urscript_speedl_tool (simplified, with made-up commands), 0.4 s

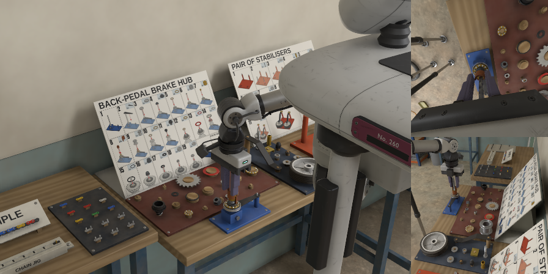R 70 841 1298, 0 100 0, -62 0 79, 25. Camera 948, 0 47 88, 100 -1 0

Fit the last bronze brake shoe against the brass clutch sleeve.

speedl(in_tool([-0.003, 0.000, 0.039, 0.00, 0.00, 0.00]), a=5)
rq_move(210)
